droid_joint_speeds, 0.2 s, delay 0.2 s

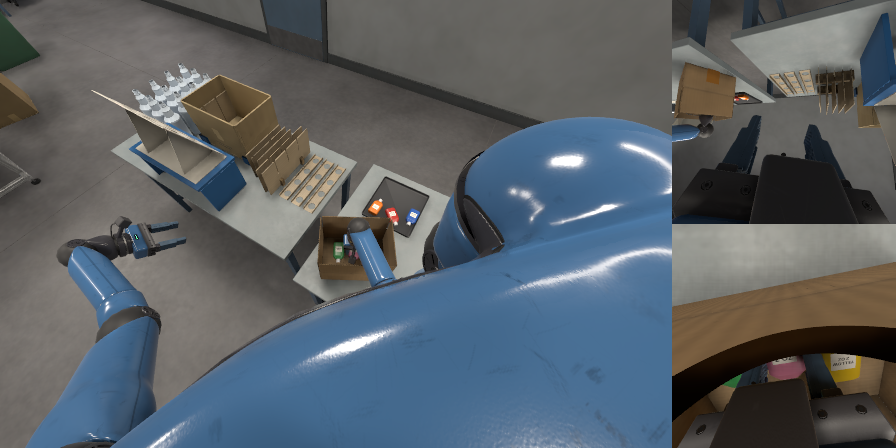R joints 13 -10 92 0 -81 19, 353 -278 31, 0 0 -100, -53 -85 0, 45. L joints 24 38 49 54 -99 71, 639 263 266, 16 -81 -57, 99 9 14, 56. Torso joints 799. Base. Head -30 62. Camera 86 -32 946, 41 -24 -88, -50 -86 0

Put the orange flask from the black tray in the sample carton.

[0.00, -0.08, 0.45, 0.00, -0.37, 0.00, 0.41, 0.00, 0.00, 0.01, 0.00, 0.00, 0.00, 0.40, 0.001, 0.000, 0.000, 0.00, 0.00, 0.00]
